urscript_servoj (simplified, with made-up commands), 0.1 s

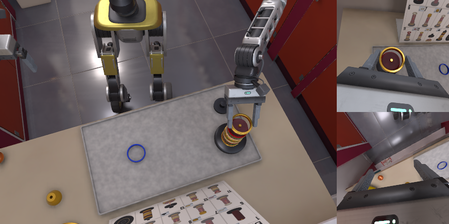R joints -14 131 21 116 -53 76 -146, 360 -299 1091, 0 0 -100, 0 100 0, 110. L joints 84 81 -89 112 58 -49 -136, 520 386 994, 71 1 -71, 2 -100 0, 68. Torso joints 417. Base. Camera 794 137 1738, -39 2 -92, 4 100 1
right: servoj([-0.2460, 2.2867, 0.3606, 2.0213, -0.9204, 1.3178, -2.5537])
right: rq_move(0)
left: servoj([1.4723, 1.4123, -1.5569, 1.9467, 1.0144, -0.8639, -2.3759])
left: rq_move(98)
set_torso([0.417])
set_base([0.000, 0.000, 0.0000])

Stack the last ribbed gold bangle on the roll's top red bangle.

left: servoj([1.4638, 1.4102, -1.5608, 1.9462, 1.0027, -0.8552, -2.3674])
left: rq_move(109)
set_base([0.000, 0.000, 0.0001])
